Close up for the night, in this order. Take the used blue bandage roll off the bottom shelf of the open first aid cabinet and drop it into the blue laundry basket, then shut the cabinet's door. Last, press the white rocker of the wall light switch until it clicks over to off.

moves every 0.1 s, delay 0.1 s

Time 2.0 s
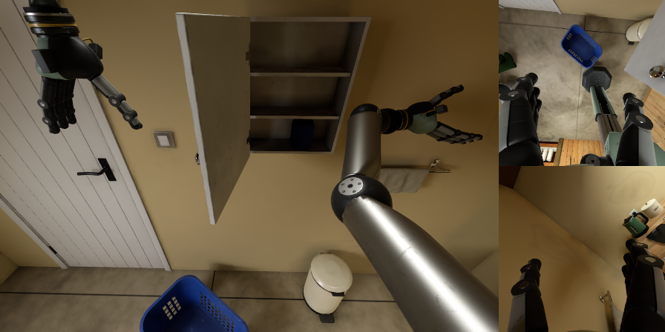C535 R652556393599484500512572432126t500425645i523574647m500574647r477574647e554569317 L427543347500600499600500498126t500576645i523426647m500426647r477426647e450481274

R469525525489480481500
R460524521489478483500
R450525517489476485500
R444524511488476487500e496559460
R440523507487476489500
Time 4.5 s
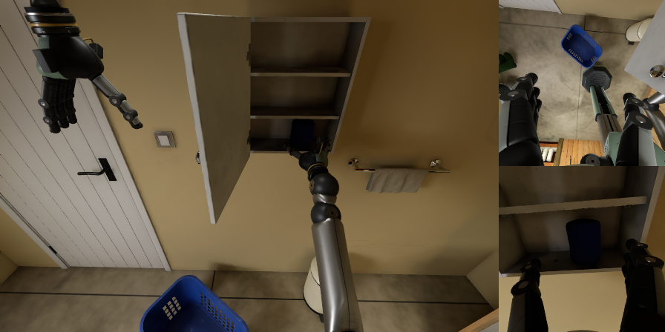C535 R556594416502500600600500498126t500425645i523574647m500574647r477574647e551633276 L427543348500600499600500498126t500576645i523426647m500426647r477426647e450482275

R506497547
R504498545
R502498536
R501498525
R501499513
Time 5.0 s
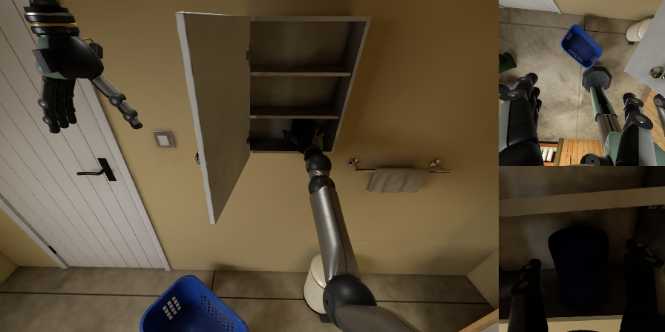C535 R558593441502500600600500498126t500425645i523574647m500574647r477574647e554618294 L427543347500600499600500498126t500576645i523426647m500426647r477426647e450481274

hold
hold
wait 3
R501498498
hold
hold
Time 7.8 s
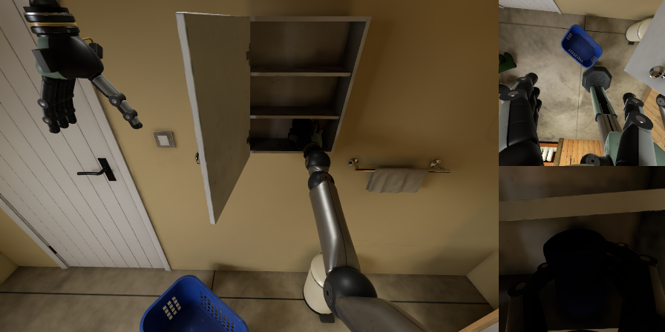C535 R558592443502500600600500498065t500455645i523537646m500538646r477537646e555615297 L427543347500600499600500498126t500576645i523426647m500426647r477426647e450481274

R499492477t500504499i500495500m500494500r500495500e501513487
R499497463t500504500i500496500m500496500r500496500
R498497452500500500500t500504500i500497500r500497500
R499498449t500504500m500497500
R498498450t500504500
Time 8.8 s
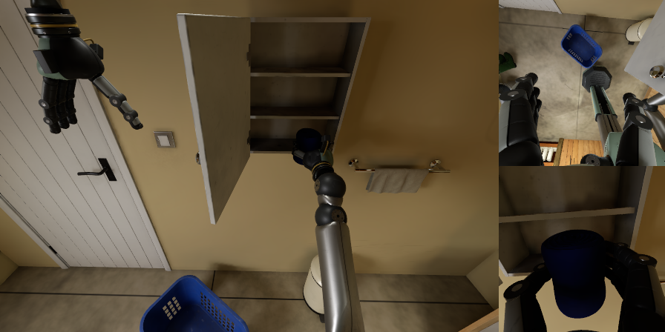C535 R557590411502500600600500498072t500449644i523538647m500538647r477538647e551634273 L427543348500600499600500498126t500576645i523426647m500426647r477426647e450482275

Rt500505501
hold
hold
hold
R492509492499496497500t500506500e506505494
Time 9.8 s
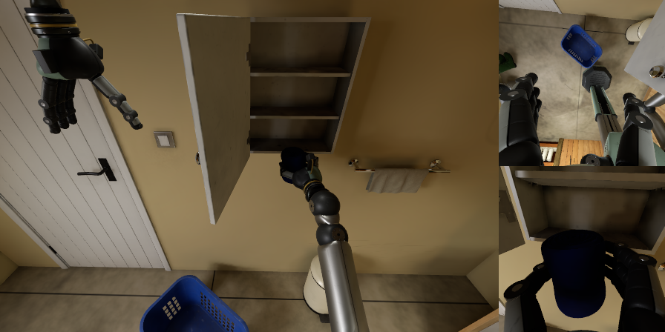C535 R544608403485510598598486516073t500448645i523538647m500538647r477538647e554639264 L427543348500600499600500498126t500576645i523426647m500426647r477426647e450482275

R461553486489485489500
R462551486489486489500
R460549485489486488500
R459549484488486488500e506499505
R458548483488486487500
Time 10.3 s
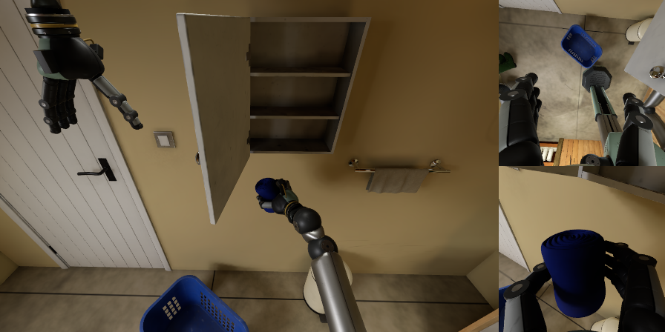C535 R522636396465534587585472545073t500448645i523538647m500538647r477538647e558641259 L427543348500600499600500498126t500576645i523426647m500426647r477426647e450482275

R460547482490486486500
R459546480491486486500
R459546477491486486500
R460544475493486486500
R459545473494485485500
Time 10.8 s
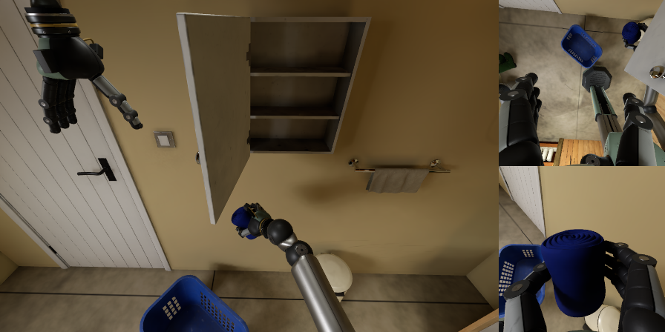C535 R499663385457559569561463570073t500448645i523538647m500538647r477538647e558640262 L427543348500600499600500498126t500576645i523426647m500426647r477426647e450482274

R461544471496484485500
R463543469498484485500
R465544466499483486500
R466544464500482486500
R469544463501480486500e495496508
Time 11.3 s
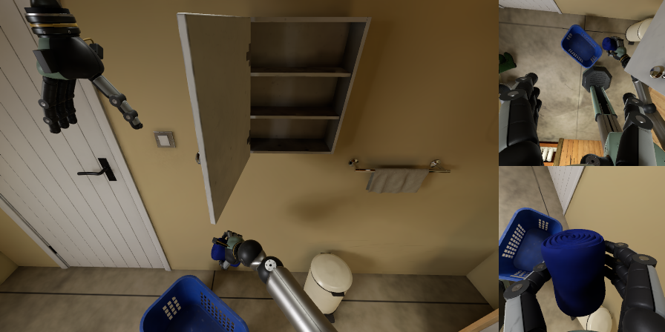C535 R478689369458574552525454585073t500448645i523538647m500538647r477538647e556638265 L427543348500600499600500498126t500576645i523426647m500426647r477426647e450482275

R470544461502479487500e493495509
R472544460503478488500e490495508
R472542460503478488500e485495507
R476537463503479489500
R479530468502482491500
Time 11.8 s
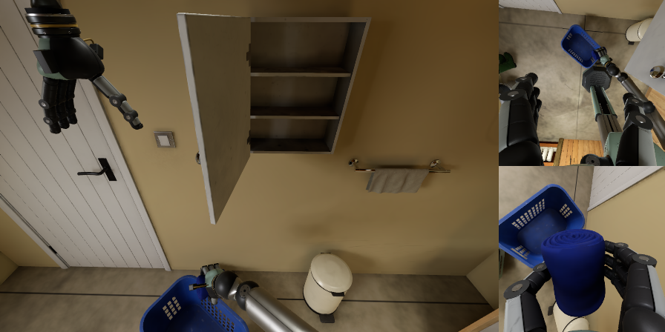C535 R461713348459582540478449583073t500448645i523538647m500538647r477538647e551636268 L427543348500600499600500498126t500576645i523426647m500426647r477426647e450481275

R487521477502487494500
R491513484501491496500
R497506492501495498500e495495506
Re498496506
R502499499
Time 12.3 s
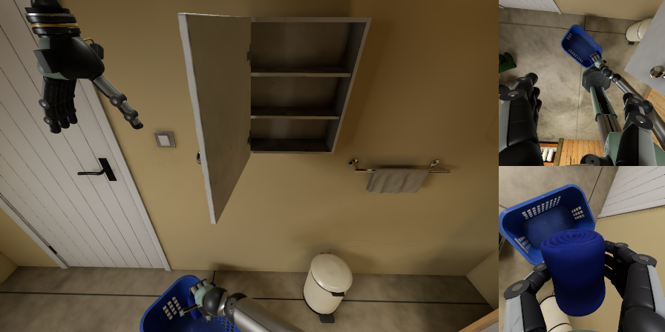C535 R455723339460585535459449576073t500448645i523538647m500538647r477538647e545634270 L427543348500600499600500498126t500576645i523426647m500426647r477426647e451482275

hold
hold
hold
hold
R500500499 L502501498
R501503499e498504501 L502504498e497506502
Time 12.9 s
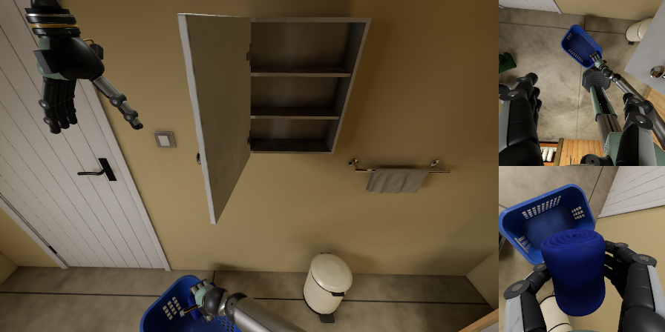C535 R455723339460585535459449576073t500448645i523538647m500538647r477538647e545634270 L427543348500600499600500498126t500576645i523426647m500426647r477426647e451482275

R501507499e499509501 L502507498e496510502
R502510499e499512501 L501510499e496513502
R501512499e499514501 L501513499e497516502
R501516499e499517502 L501516498e497519502
R501519499e498519502 L501520498e499522502
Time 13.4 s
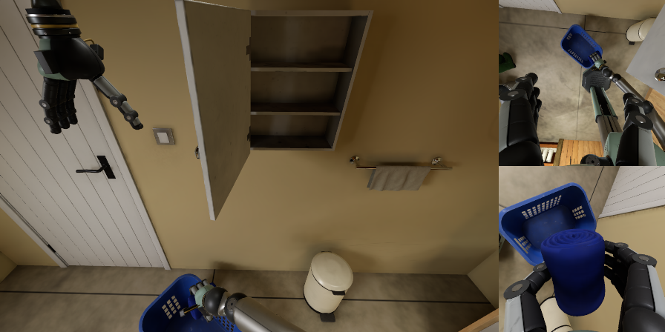C535 R455723339460585535459449576073t500448645i523538647m500538647r477538647e545634270 L427543348500600499600500498126t500576645i523426647m500426647r477426647e451482275

R501521500e496518502 L502522498e501522503
R501524499e494518502 L502525498e505523504
R501522499e496519501 L502522498e502522503
R501519499e498519501 L502520498e499522503
R500517499e499519501 L501518498e497521502
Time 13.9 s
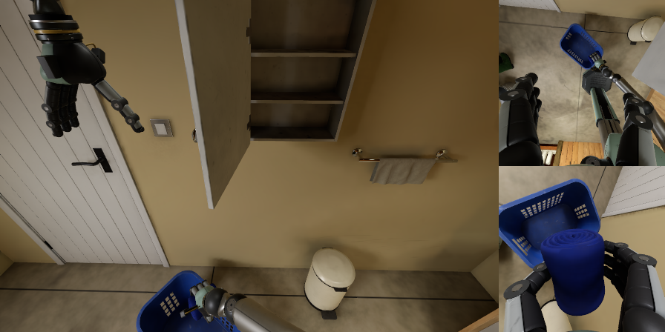C535 R455724339460585535459449576073t500448645i523538647m500538647r477538647e544634270 L427545348500600499600500498126t500576645i523426647m500426647r477426647e453482275

R501518499e499520501 L501519498e497521502
R501519499e498520501 L501519498e498522502
R501518499e499519501 L501518498e497521502
R501519499e498519502 L502519498e498521502
R501518500e499519502 L501518499e497521502
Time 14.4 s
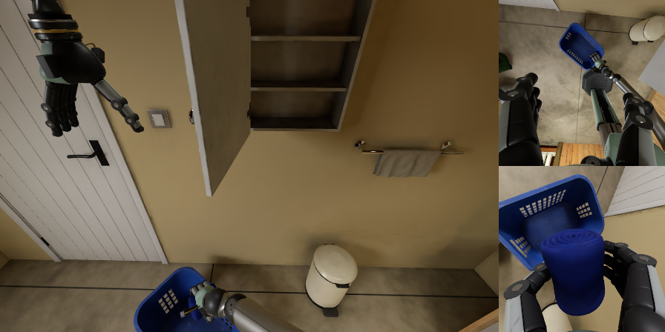C535 R455724339460585535459449576073t500448645i523538647m500538647r477538647e544634270 L427545348500600499600500498126t500576645i523426647m500426647r477426647e452482275

R501519499e498520501 L501520498e499522502
R500518499e498519501 L501520498e498521502
R501518499e498519501 L502519498e498521502
R501517499e499519501 L502518498e497521502
R501518499e499519501 L501518499e497521502
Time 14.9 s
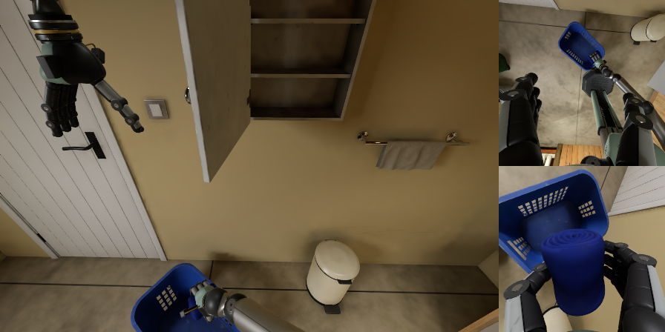C535 R455724339460585535459449576073t500448645i523538647m500538647r477538647e544634271 L427545348500600499600500498126t500576645i523426647m500426647r477426647e453482275

R501519499e498519501 L501519499e497521502
R501519500e498519501 L501519498e498521502
R500518499e499519501 L501519498e498521502
R500518499e499519501 L502519498e498521502
R501518499e499519501 L502518498e498521502
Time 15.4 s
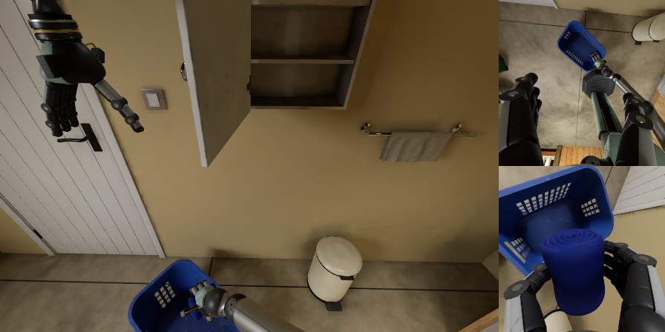C535 R455724339460585535459449576073t500448645i523538647m500538647r477538647e544634271 L427545348500600499600500498126t500576645i523426647m500426647r477426647e452482275

R501518499e499519501 L501518499e498521502
R501518499e499519501 L501518499e498521502
R501518500e499520501 L501519498e498521502
R501518500e499520501 L501519498e497521502
R501519499e498519501 L501520499e498521502
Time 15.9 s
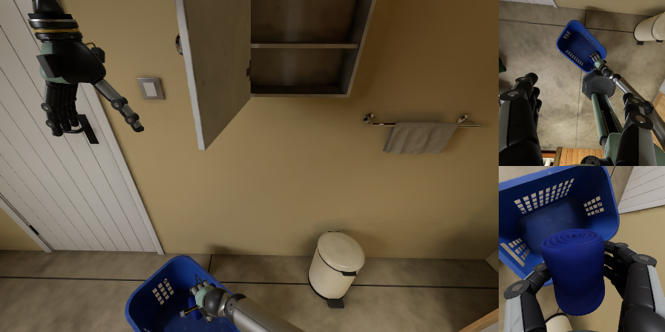C535 R455724339460585535459449576073t500448645i523538647m500538647r477538647e544634271 L427545348500600499600500498126t500576645i523426647m500426647r477426647e452482276

R501519499e498519501 L501520499e499521502
R500517499e499519501 L502518498e498521502
R500519499e499520501 L502519498e498522502
R501519499e498520501 L501519499e498521502
R501519500e498519501 L501519499e499521502
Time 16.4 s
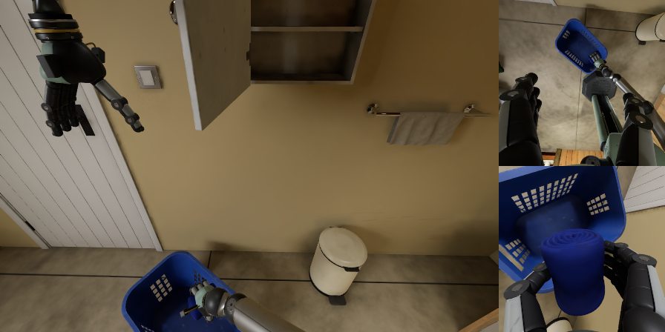C535 R455724339460585535459449576073t500448645i523538647m500538647r477538647e544634271 L427545348500600499600500498126t500576645i523426647m500426647r477426647e452482276

R500519499e498519501 L501519498e499521502
R500519499e499520501 L501519498e498521502
R500518499e499520501 L501519498e498521502
R501519500e499520501 L501520499e498521502
R501518500e499520501 L501519499e498521502
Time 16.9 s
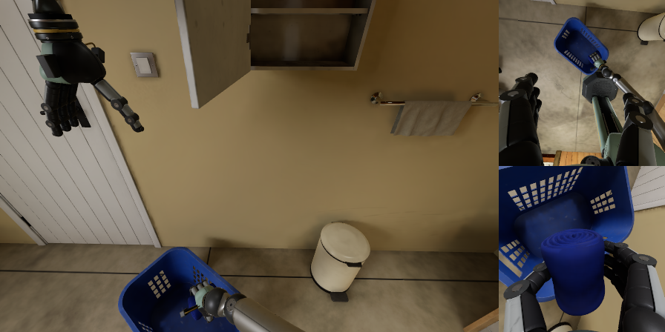C535 R455724339460585535459449576073t500448645i523538647m500538647r477538647e544635271 L427545348500600499600500498126t500576645i523426647m500426647r477426647e452483276

R501518500e499519501 L501518499e498521502
R501518499e499519501 L501518498e498520501
R500518499e499519501 L501519498e498521501
R500517499e500520501 L501518498e497521501
R501515499e502521500 L501516499e494521501
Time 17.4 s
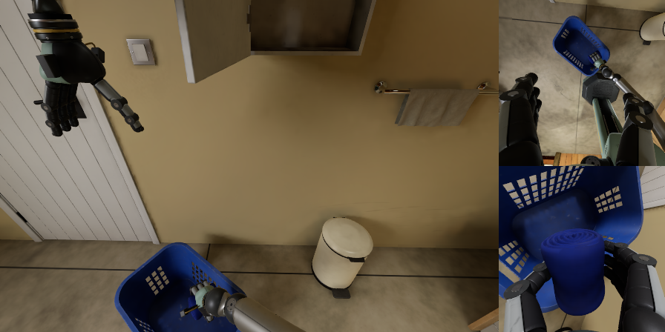C535 R455724339460585535459449576073t500448645i523538647m500538647r477538647e544634271 L427545348500600499600500498126t500576645i523426647m500426647r477426647e452482276

R501511500e503519500 L502511499e491518500
R501509500e501513501 L502508499e494513501
R500505499e499506501 L501505499e497508501
R500501499e498501501 Le499503502
Re498500501
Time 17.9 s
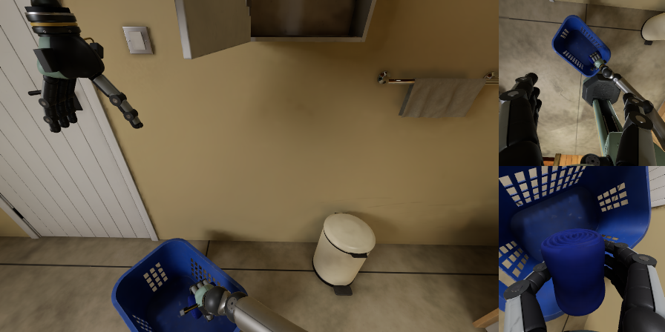C535 R455722339460585535459449576073t500448645i523538647m500538647r477538647e545634271 L427543348500600499600500498126t500576645i523426647m500426647r477426647e450482275

hold
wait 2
L501500498
hold
hold
Rt500505501i500498500m500497500r500498500
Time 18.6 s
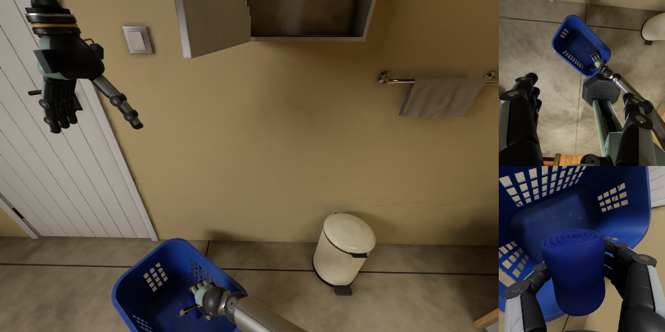C535 R455722339460585535459449576073t500448645i523538647m500538647r477538647e545634271 L427543348500600499600500498126t500576645i523426647m500426647r477426647e450482275

Rt500499501i500506501m500505501r500506501
Rt500490501i500519501m500519501r500519501
Rt500487500i500526499m500526499r500526499
Rt500485499i500522498m500523498r500523498
Ri500513498m500513498r500513498
Rt500494499i500505499m500504499
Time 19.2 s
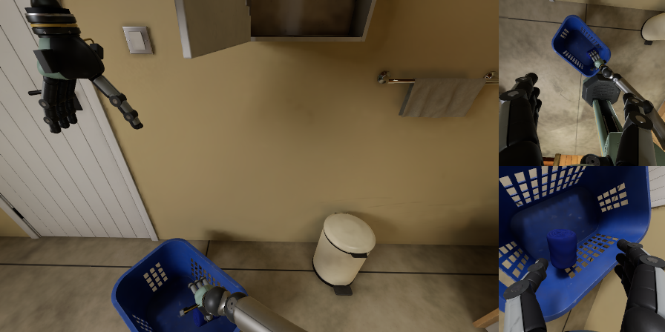C535 R455722339460585535459449576112t500434645i523563647m500564647r477564647e545634271 L427543348500600499600500498126t500576645i523426647m500426647r477426647e450482275

Rt500499500r500501500
Rt500501500
hold
hold
hold
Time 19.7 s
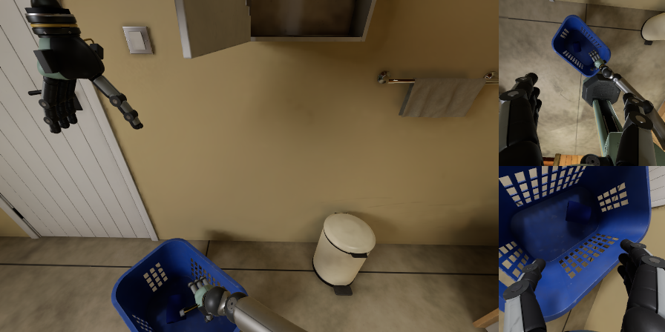C535 R455722339460585535459449576116t500432645i523566647m500566647r477566647e545634271 L427543348500600499600500498126t500576645i523426647m500426647r477426647e450482275

hold
hold
hold
hold
hold
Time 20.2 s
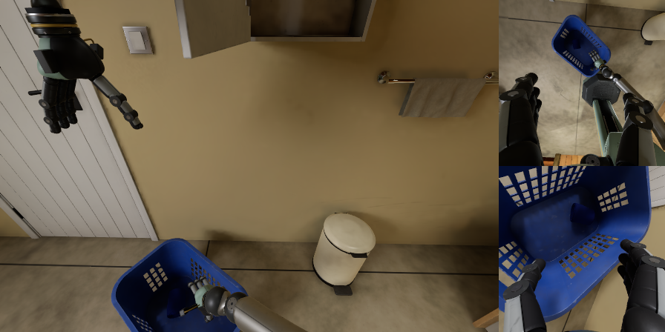C535 R455722339460585535459449576116t500432645i523566647m500566647r477566647e545634271 L427543348500600499600500498126t500576645i523426647m500426647r477426647e450482275

hold
hold
hold
hold
hold
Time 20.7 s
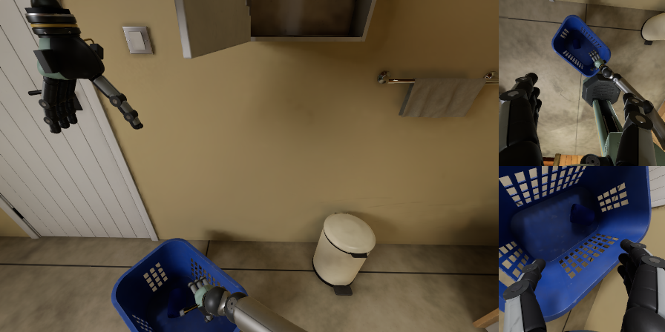C535 R455722339460585535459449576116t500432645i523566647m500566647r477566647e545634271 L427543348500600499600500498126t500576645i523426647m500426647r477426647e450482275

hold
hold
hold
L501499499
R501497500 L501497499
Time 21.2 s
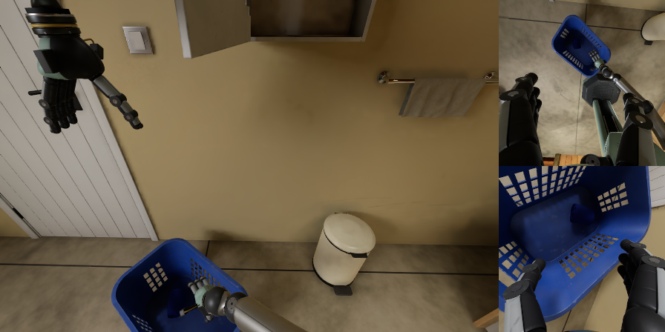C535 R455722339460585535459449576116t500432645i523566647m500566647r477566647e545634271 L427543348500600499600500498126t500576645i523426647m500426647r477426647e450482275

R501493500e498492501 L501492499e498494502
R500486499e497485501 L501486499e500487502
R499479499e498479501 L502479498e500481502
R501475499e500479500 L502475498e495480501
R501472500e502479500 L501472499e491478500
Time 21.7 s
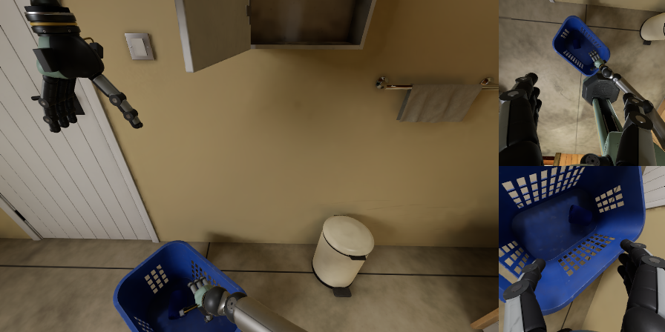C535 R455722339460585535459449576116t500432645i523566647m500566647r477566647e545635271 L427542348500600499600500498126t500576645i523426647m500426647r477426647e450483275

R501475500e500479501 L500475499e494479501
R501478500e498478501 L501478499e498480502
R500479499e498478501 L502479499e500480503
R500479499e498479501 L501479499e500481502
R501478500e498479501 L501479499e499481502
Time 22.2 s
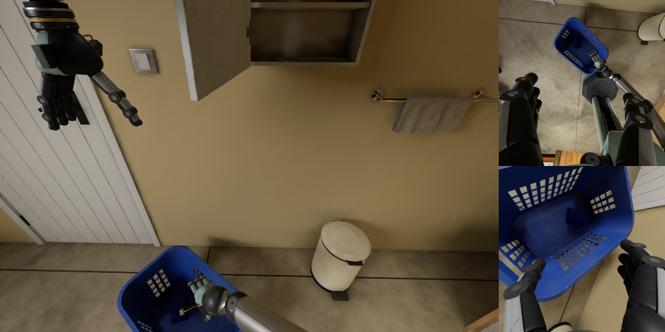C535 R455721339460585535459449576116t500432645i523566647m500566647r477566647e546636270 L427542348500600499600500498126t500576645i523426647m500426647r477426647e448482274

R501478500e498478501 L501478498e499480502
R500478499e499478501 L501477498e498480502
R500478499e498478501 L501479499e499480502
R501478499e499478501 L501478499e498480502
R501479499e498478501 L501479499e499480502
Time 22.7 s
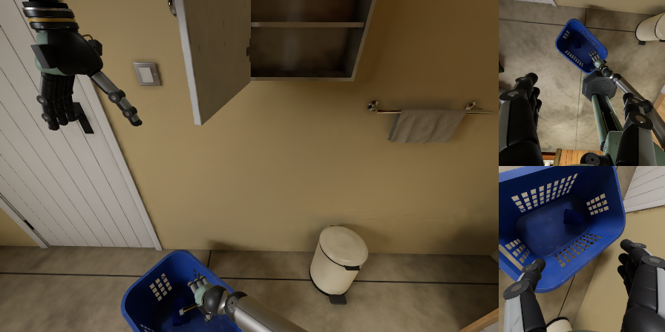C535 R455721339460585535459449576116t500432645i523566647m500566647r477566647e546636270 L427542348500600499600500498126t500576645i523426647m500426647r477426647e448482274

R501478500e498478501 L501479499e500480502
R500481500e496477501 L501482498e504481503
R500487499e495480502 L501487498e506485504
R501493499e496489501 L502493498e503493503
L502498499
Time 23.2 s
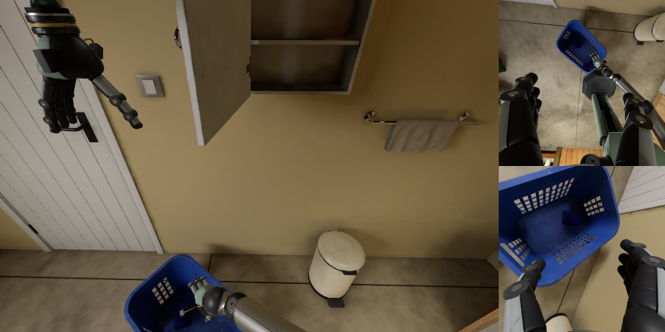C535 R455722339460585535459449576116t500432645i523566647m500566647r477566647e545635271 L427543348500600499600500498126t500576645i523426647m500426647r477426647e450482275

hold
hold
hold
R503494497 L490495505501500505500t500499500i500501500m500501500r500501500
R506489495499500501500 L477492515503499510500t500495500i500505500m500505500r500505500
